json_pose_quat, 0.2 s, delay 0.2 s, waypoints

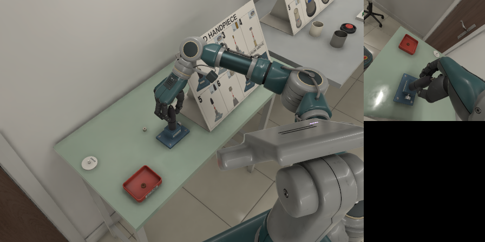R 582 -31 114, -1 0 -100, -24 97 0, 24, tips 15 27 124, 24 66 126, 7 67 125, -10 40 65, -21 39 59. Base. Camera -31 193 864, 59 -25 -77, -42 -91 -3
{"arm": {"position": [0.582, -0.031, 0.114], "rotation": [0.003, 0.118, -0.993, -0.002], "gripper": 0.024, "thumb": [0.015, 0.027, 0.124], "index": [0.024, 0.066, 0.126], "middle": [0.007, 0.067, 0.125], "ring": [-0.010, 0.040, 0.065], "little": [-0.021, 0.039, 0.059]}, "base": [0.000, 0.000, 0.000]}

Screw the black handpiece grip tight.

{"arm": {"position": [0.581, -0.032, 0.113], "rotation": [0.002, 0.116, -0.993, -0.001], "gripper": 0.021, "index": [0.023, 0.065, 0.126], "middle": [0.007, 0.066, 0.125]}, "base": [0.000, 0.000, -0.001]}
